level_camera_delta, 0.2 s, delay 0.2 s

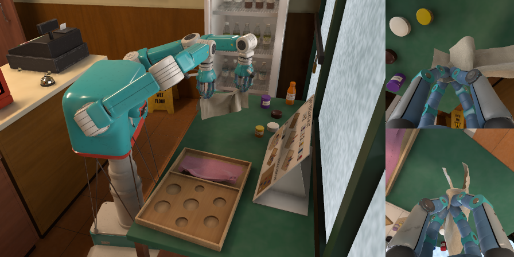R 42 611 1186, 1 100 -1, 50 0 86, 1, tips 0 -8 125, 10 0 121, 0 7 124, -10 0 123. L 212 612 1241, -1 100 1, -50 0 -87, 3, tips 0 7 124, 8 0 124, 0 -9 124, -10 0 123. Base. Camera 841, -2 55 83, 100 3 0

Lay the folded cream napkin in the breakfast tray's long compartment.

R487497520504516499499t500517490i487500492m500480488r516500490 L493496495499517499497t500487492i482500489m500520488r517500491 B500500500
